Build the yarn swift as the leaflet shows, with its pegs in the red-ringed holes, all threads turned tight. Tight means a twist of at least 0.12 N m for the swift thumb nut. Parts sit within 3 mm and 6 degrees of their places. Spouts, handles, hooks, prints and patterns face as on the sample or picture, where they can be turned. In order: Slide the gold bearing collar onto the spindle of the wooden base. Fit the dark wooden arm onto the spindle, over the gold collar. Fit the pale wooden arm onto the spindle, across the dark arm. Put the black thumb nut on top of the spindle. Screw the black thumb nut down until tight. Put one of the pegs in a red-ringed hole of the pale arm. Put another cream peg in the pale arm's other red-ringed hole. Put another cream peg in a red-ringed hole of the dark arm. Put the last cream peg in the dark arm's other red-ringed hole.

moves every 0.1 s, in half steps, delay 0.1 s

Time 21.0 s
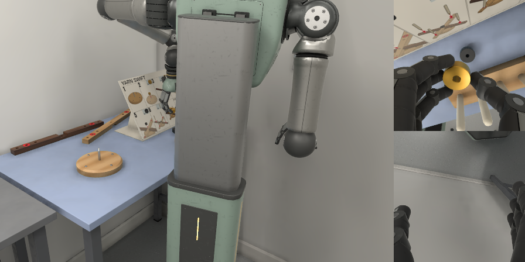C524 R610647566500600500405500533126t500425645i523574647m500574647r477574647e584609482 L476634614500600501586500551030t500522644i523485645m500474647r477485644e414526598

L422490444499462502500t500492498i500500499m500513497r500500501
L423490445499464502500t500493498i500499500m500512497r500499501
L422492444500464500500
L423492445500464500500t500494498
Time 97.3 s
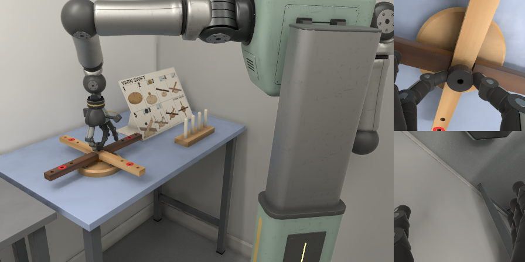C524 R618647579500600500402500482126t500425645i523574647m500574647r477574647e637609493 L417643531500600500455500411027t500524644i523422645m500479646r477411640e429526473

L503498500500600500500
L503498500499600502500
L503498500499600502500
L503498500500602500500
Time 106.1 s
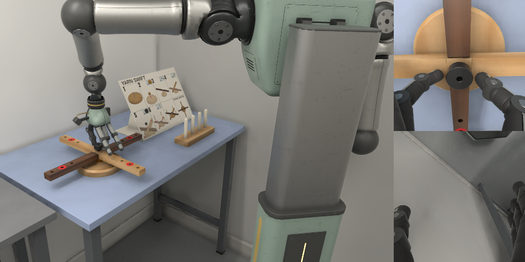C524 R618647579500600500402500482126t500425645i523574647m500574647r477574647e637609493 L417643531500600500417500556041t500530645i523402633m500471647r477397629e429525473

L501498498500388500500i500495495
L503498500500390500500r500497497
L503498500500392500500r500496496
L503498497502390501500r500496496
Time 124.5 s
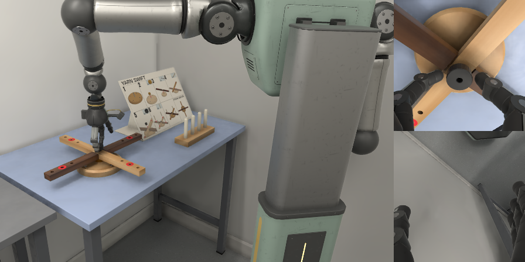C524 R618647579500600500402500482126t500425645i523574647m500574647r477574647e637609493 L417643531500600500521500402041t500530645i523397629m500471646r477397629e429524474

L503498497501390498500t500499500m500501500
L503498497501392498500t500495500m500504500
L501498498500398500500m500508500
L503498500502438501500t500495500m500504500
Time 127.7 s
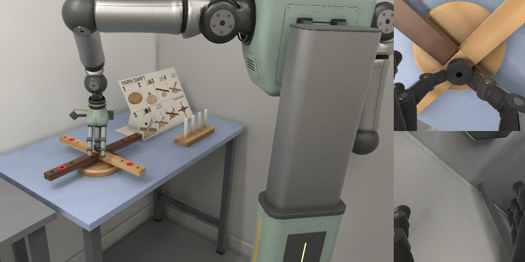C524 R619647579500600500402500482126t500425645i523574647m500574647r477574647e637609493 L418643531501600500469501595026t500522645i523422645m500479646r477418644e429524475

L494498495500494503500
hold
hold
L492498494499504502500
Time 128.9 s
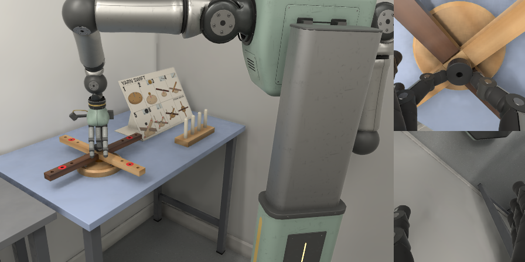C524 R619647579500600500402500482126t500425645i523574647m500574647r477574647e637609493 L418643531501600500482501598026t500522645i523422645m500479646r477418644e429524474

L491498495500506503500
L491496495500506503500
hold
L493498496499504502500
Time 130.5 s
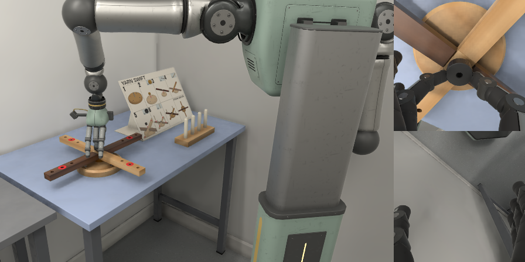C524 R619647579500600500402500482126t500425645i523574647m500574647r477574647e637609493 L418643531501600500501500600026t500522644i523422645m500479646r477418644e429524474

L491498498502506501500
L494496498500510503500
L494496498500514503500
L493498499500512503500
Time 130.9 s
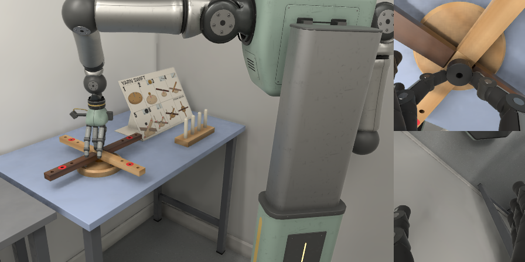C524 R619647579500600501402500482126t500425645i523574647m500574647r477574647e637609493 L418643530501600499507501600026t500522645i523422645m500479646r477418644e429524474

L493496499500508503500
hold
L501498498500498500500
hold
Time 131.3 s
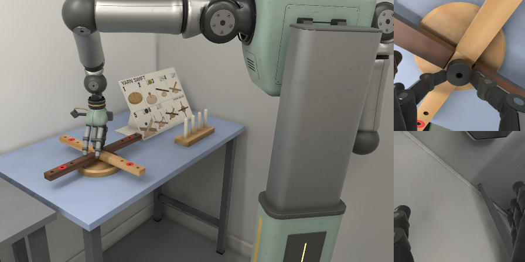C524 R619647579500600500402500482126t500425645i523574647m500574647r477574647e637609493 L418643530501600499512501599026t500522645i523422645m500479646r477418644e429524474

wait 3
Lt500490497m500515495
Lt500498499m500504499
Lt500501500m500499500
L500496497
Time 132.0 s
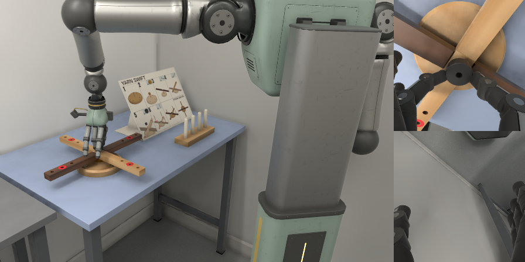C524 R618647579500600500402500482126t500425645i523574647m500574647r477574647e637609493 L418643531501600499511501599028t500523645i523422645m500477646r477418644e429524474

Lt500501500
L501498498t500501500m500500499
Lt500504500i500498499m500497500r500499499
Lt500509500i500489495m500492500r500491494
Lt500509500i500486492m500491500r500487492
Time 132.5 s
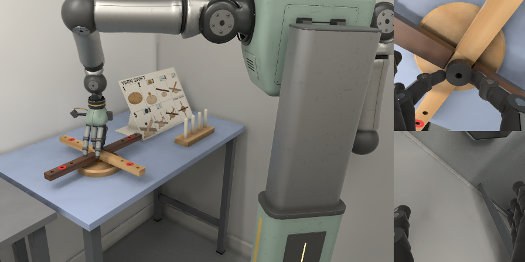C524 R618647579500600500402500482126t500425645i523574647m500574647r477574647e637609493 L418643531501600499511501599036t500527645i523419644m500474646r477416643e429524475

Li500484490m500494500r500487491
Li500487491r500488491
L503496497t500498500i500488491m500502500r500490492
L503486497t500495500m500505500
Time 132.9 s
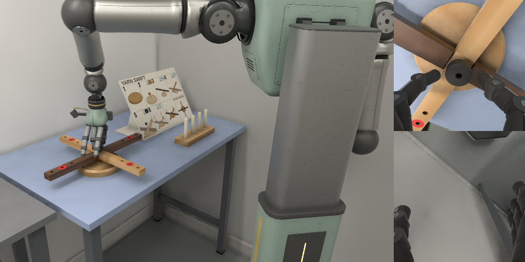C524 R618647579500600500402500482126t500425645i523574647m500574647r477574647e637609493 L418643531501600499511501599047t500533645i523402633m500468646r477401632e429524474

L504474498
L507456501500494500500t500495500m500505500
L512444505500484500500t500495500m500505500
L525442516500474500500t500499500m500502500
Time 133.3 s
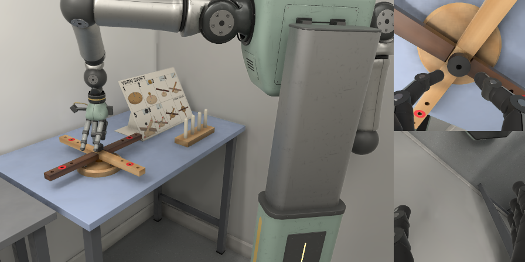C524 R618647579500600500402500482126t500425645i523574647m500574647r477574647e637609493 L419635531501600499505501600036t500528645i523398629m500474646r477397629e429517474

L541450529500468500500t500494499i500502502m500509498r500502502
L553462537500464500500t500499500i500499500m500502500r500501500
L559472542500462500500t500494499i500501501m500508498r500501501
L565478547500462500500t500501500i500499499m500498501r500499499
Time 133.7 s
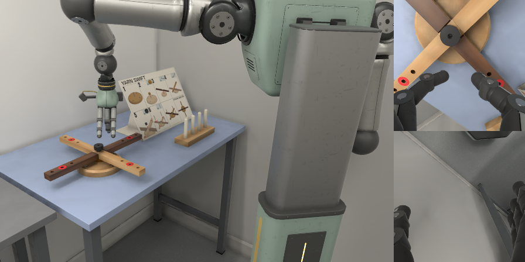C524 R619647579500600500402500482126t500425645i523574647m500574647r477574647e637609493 L429626539500600500479501598028t500524644i523398629m500479646r477400631e429520475

L565482547500464500500r500497497
L554488538500472500500i500497497r500498498
L542492528500480500500r500498498
L536494523500482500500r500497497e502528528
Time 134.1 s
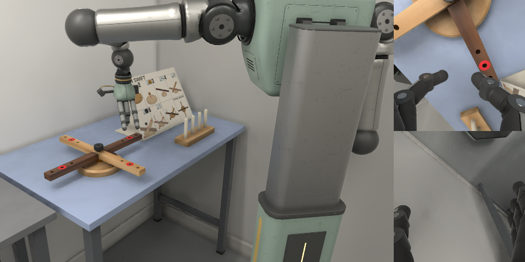C524 R618647579500600500402500482126t500425645i523574647m500574647r477574647e637609493 L440624548500600500458501591030t500525644i523400631m500477646r477399631e429535479

L536494523500482500500r500497497e500506531
L538492527500482500500e500502537
L540494526500482500500e500498540
L544494529500480500500e501496543
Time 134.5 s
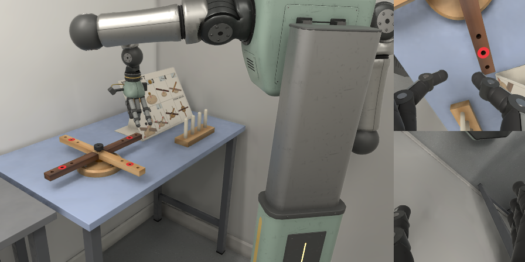C524 R618647579500600501402501482126t500425645i523574647m500574647r477574647e637609493 L447623553501600500447501585031t500525644i523400631m500477646r477399631e429536484

L544494532500478500500e502496547
L557494541500472500500e507498563
L569494551502466501500e511494577
L577494555502464501500e517498585
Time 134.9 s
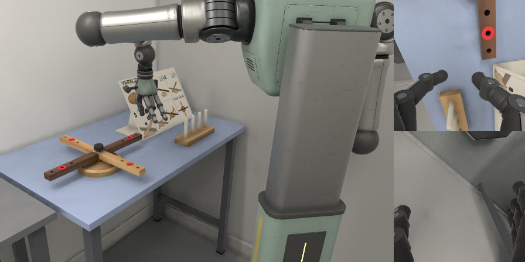C524 R618647579500600501402501482126t500425645i523574647m500574647r477574647e637609493 L458622562500600500432501573031t500525644i523400631m500477646r477399631e430535496

L578494556500464500500e523500588
L578498556500462500500e529492593
L577498555500462500500e532478590
L572500551500462500500e537476586
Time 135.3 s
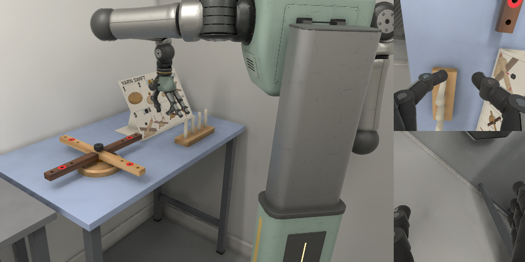C524 R618647579500600500402500482126t500425645i523574647m500574647r477574647e637609493 L474622574500600500414500551031t500525644i523400631m500477646r477399631e434534515

L574502552501462498500e543470586
L569506551501462498500e546472581
L563508546502464501500e549478573
L551514536502468501500e543488557
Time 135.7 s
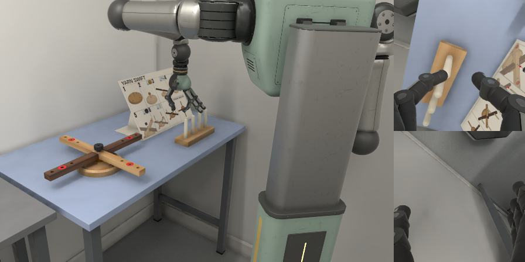C524 R619647579500600500402500482126t500425645i523574647m500574647r477574647e637609493 L491624587499600500402499522031t500525644i523400631m500477646r477399631e446527537

L540518526501472498500e535490545
L519520511501482498500e521500525
L506516502
L501510498501498498500
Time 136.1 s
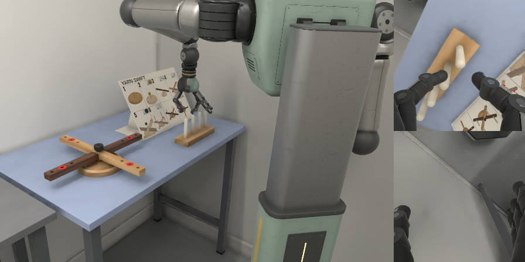C524 R619647579500600501402500482126t500425645i523574647m500574647r477574647e637609493 L496628591500600500400500508031t500525644i523400631m500477646r477399631e451526543

hold
hold
hold
L500508497
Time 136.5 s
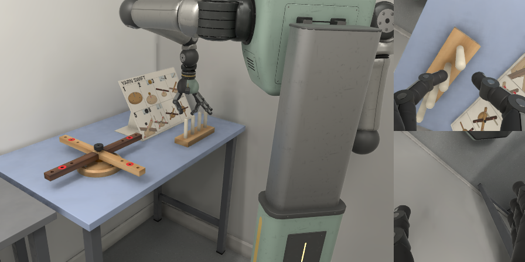C524 R619647579500600500402500482126t500425645i523574647m500574647r477574647e637609493 L496628591500600500400500507031t500525644i523400631m500477646r477399631e450526542

L500518497
L498530496499500502500
L500538497
L501542498
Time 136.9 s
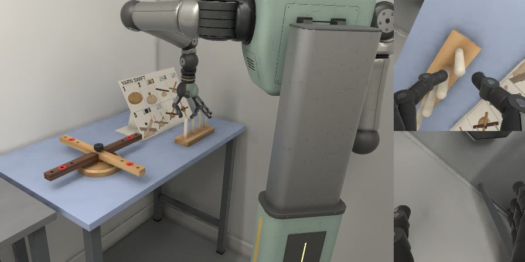C524 R619647579500600500402500482126t500425645i523574647m500574647r477574647e637609493 L495634591500600500400500507031t500525644i523400631m500477646r477399631e451529543

L503540497t500499500i500498498m500501500r500498498
L503528497t500496500m500504500
L500516497
L498510499t500496500m500504500
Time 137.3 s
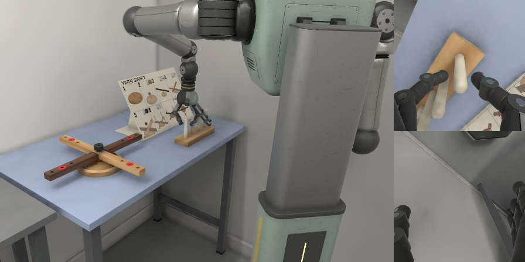C524 R619647579500600500402500482126t500425645i523574647m500574647r477574647e637609493 L496641591499600499400499507027t500524644i523400632m500479646r477400632e453533544

L501508498t500496500m500504500
Lm500504500
Lt500496500m500504500
Lm500504500
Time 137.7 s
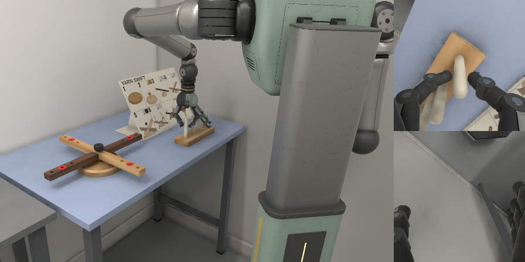C524 R619647579500600500402500482126t500425645i523574647m500574647r477574647e637609493 L496643591500600500400500507019t500520644i523400632m500483646r477400632e453534544

Lt500496500m500504500
Lm500505500
Lt500496499m500508497
Lt500486494i500500499m500523488r500501500
L501490498t500476488i500503503m500536477r500503503
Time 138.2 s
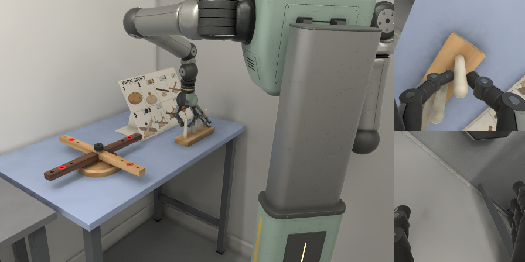C524 R619647579500600500402500482126t500425645i523574647m500574647r477574647e637609493 L496643591500600500400500507013t500517645i523400632m500487647r477400632e453534544

L501482498t500473486i500506504m500538475r500506504
L501476498t500473486i500506504r500505504
L501472496i500506504r500506504
L498462490i500507504r500507504
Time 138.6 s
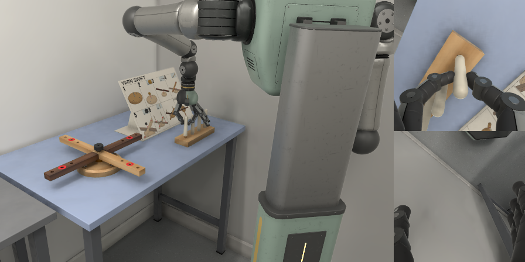C524 R619647579500600500402500482126t500425645i523574647m500574647r477574647e637609493 L496640591500600500400500507010t500516644i523407637m500488645r477406637e452533544

L493452484i500507504m500538475r500505503e485470487
L483448462i500507504r500506503
L468448439i500507504r500507504
L457458421i500507504
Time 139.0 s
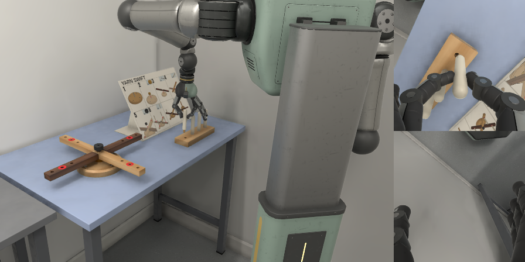C524 R619647579500600500402500482126t500425645i523574647m500574647r477574647e637609493 L494631587499600500400499507010t500516644i523414641m500488645r477413641e448527539

L452468412r500506503
L453476407500500500500
L451482406
L451486409
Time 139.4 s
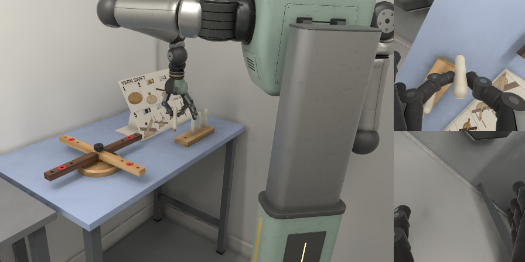C524 R618647579500600500402500482126t500425645i523574647m500574647r477574647e637609493 L483623568499600500400499507010t500516644i523421645m500488645r477420644e436524520

L450490408
L451492406
L453494407500500500500
L451496406
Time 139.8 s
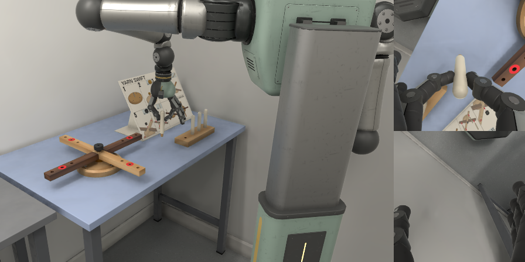C524 R618647579500600500402500482126t500425645i523574647m500574647r477574647e637609493 L471621546500600501400500507010t500516644i523421645m500488645r477421645e429525489

L451496406
L453498407e518508371
L451502409
L454508412e533492381
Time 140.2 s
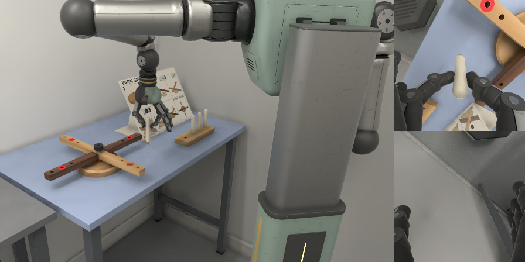C524 R618647579500600500402500482126t500425645i523574647m500574647r477574647e637609493 L460621525500600501400500507010t500516644i523421645m500488645r477421645e432527459

L458510417502500501500e536470402
L465516433e530464434
L475520452
L488520477
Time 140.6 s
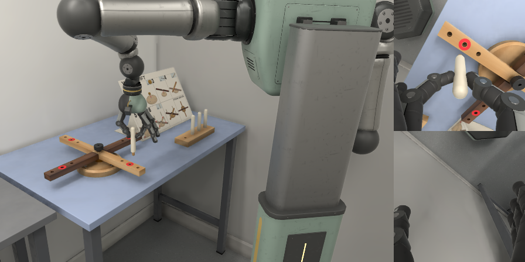C524 R619647579500600501402500482126t500425645i523574647m500574647r477574647e637609493 L451624509499600501400499508010t500516644i523421645m500488645r477421645e439521443

L498518493
hold
hold
L503498500
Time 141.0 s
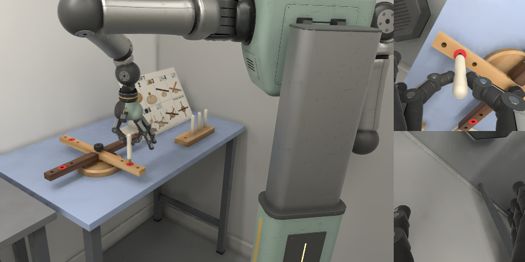C524 R618647579500600500402500482126t500425645i523574647m500574647r477574647e637609493 L450627508499600501400499507010t500516644i523421645m500488645r477421645e439521443

hold
hold
L503502500
L503506500
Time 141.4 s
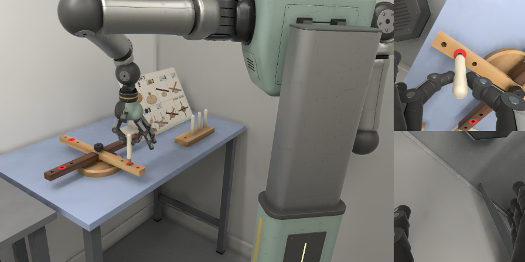C524 R618647579500600500402500482126t500425645i523574647m500574647r477574647e637609493 L450627508499600501400499507010t500516644i523421645m500488645r477421645e439521443

L503508500
L503508500
L503508500
L503508500
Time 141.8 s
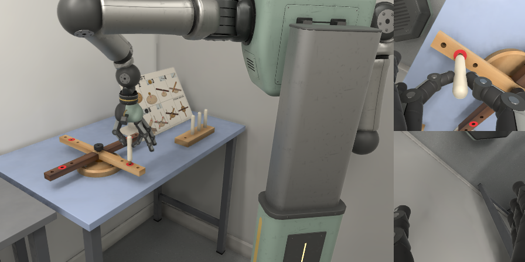C524 R618647579500600500402500482126t500425645i523574647m500574647r477574647e637609493 L450630508499600501400499507010t500516644i523421645m500488645r477421645e438521445

L505508497502500504500
L507506495505500507500
L506506492506500505500
L506506492506500505500
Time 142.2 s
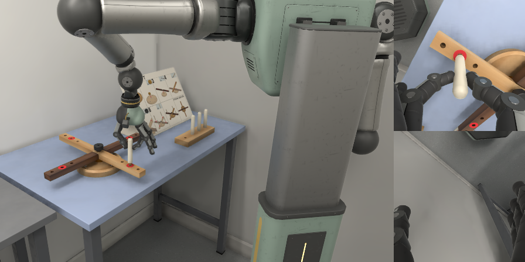C524 R618647579500600500402500482126t500425645i523574647m500574647r477574647e637609493 L451632508496600504400496507010t500516644i523421645m500488645r477421645e439521444

L505508494503500505500
L505508497503500503500
L503510500502500501500
L501510498
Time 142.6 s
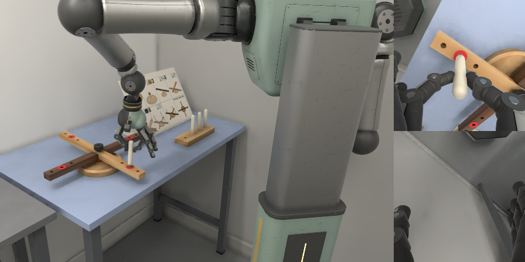C524 R618647579500600500402500482126t500425645i523574647m500574647r477574647e637609493 L451633507494600506400493507010t500515644i523421645m500488645r477421645e439520443

L500512500
L500514500
L501514498
L500514497
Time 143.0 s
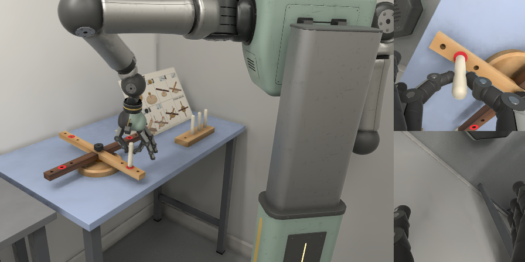C524 R619647579500600501402500482126t500425645i523574647m500574647r477574647e637609493 L451635507493600506400493507009t500515644i523421645m500488645r477421645e438521444

L500514500
L500514500
L501514498
L501498498i500501500m500538476r500501500
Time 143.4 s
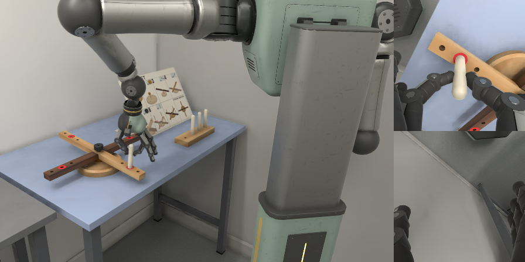C524 R619647579500600501402500482126t500425645i523574647m500574647r477574647e637609493 L451637507493600506401493507009t500515643i523421645m500488645r477421645e438521445

hold
hold
hold
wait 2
L498496499500500497500
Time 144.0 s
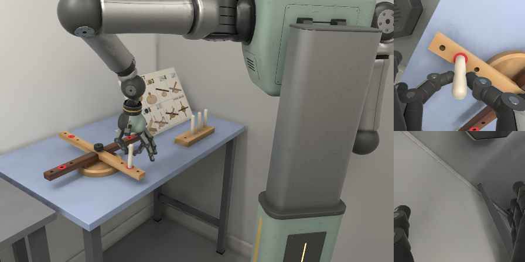C524 R618647579500600500402500482126t500425645i523574647m500574647r477574647e637609493 L451636507494600506400493507010t500515644i523422645m500488645r477422645e438521445

L496492499497500495500
L494490500497500495500t500475487m500539475
L496488502498500493500
L496486502496500492500
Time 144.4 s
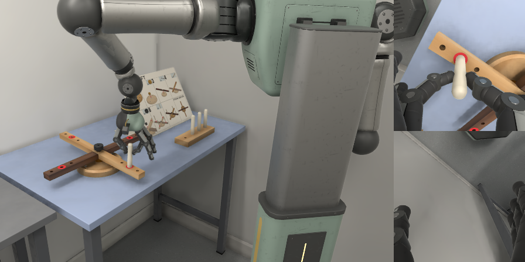C524 R618647579500600500402500482126t500425645i523574647m500574647r477574647e637609493 L450635507498600504400498507010t500515644i523422645m500488646r477422645e438521445

L497488500497500495500t500481491m500531483
Lt500493498m500511496
L501498498498498499500t500501500m500500501
Lm500499500
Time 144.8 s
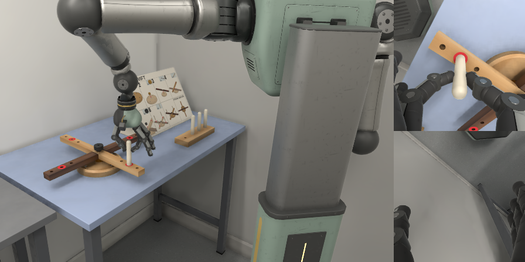C524 R618647579500600500402500482126t500425645i523574647m500574647r477574647e637609493 L449633508501600503400501507010t500516644i523422645m500487646r477422645e438520445

hold
Lt500500499m500500499
Lt500503499m500498499
Lt500508500i500492496m500492499r500492496
Lt500510501i500486492m500490500r500486492
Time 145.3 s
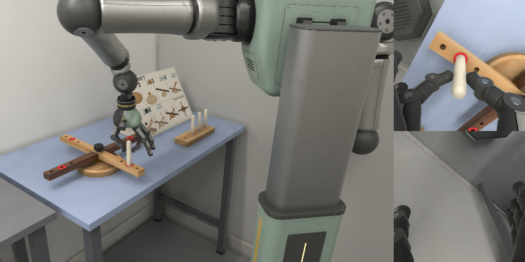C524 R618647579500600500402500482126t500425645i523574647m500574647r477574647e637609493 L449634508502600502400502507015t500518644i523422645m500485646r477422645e438521446

Lt500507501i500486492m500493501r500486492
Lt500502501i500487491r500487492
Li500489492r500490493
Li500491494r500491494
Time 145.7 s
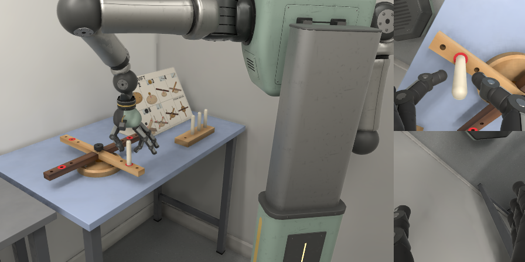C524 R618647579500600500402500482126t500425645i523574647m500574647r477574647e637609493 L449634508502600502400502507032t500526645i523406636m500476647r477406636e438521446

Lr500493495
Li500496497
L504496498
L504488498
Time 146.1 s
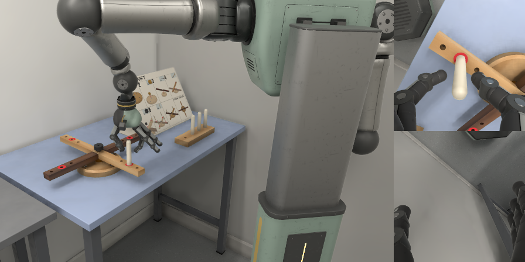C524 R618647579500600500402500482126t500425645i523574647m500574647r477574647e637609493 L450633508502600502400502507031t500525645i523398629m500476647r477399630e438521446

L501478498r500498498
L501462498
L504450501500502500500
L513446516500504500500
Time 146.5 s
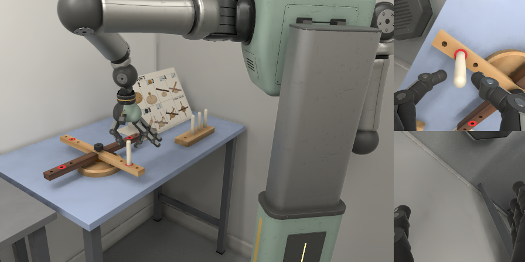C524 R618647579500600500402500482126t500425645i523574647m500574647r477574647e637609493 L449627508502600502400502507031t500525645i523397629m500476647r477399631e439520443

L524450536500506500500
L539464562499508502500
L549478578499508502500
L554488588499506502500
